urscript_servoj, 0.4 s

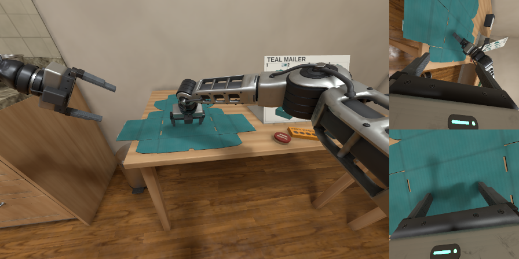R joints 100 11 -109 70 -103 63 -115, 621 -38 798, 51 0 -86, 1 -100 0, 110. L joints 97 64 -83 90 130 -64 31, 516 216 954, 30 -75 -59, 0 -62 78, 110. Torso joints 232. Base. Head -7 36. Camera 125 -11 1121, 80 -10 -59, -12 -99 0
servoj([1.7496, 0.1949, -1.8971, 1.2259, -1.7908, 1.0934, -2.0049]) # right
rq_move(1) # right
servoj([1.6975, 1.1149, -1.4421, 1.5740, 2.2644, -1.1101, 0.5374]) # left
rq_move(1) # left
set_torso([0.232])
set_base([0.000, 0.000, 0.0000])
set_head([-0.1216, 0.6315])

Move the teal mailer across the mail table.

servoj([1.8249, 0.2375, -1.9343, 1.6327, -1.8386, 1.1692, -1.6738]) # right
rq_move(0) # right
servoj([1.5350, 0.9793, -1.3633, 1.3435, 2.4445, -0.9541, 0.4473]) # left
set_torso([0.230])
set_head([-0.1186, 0.6313])
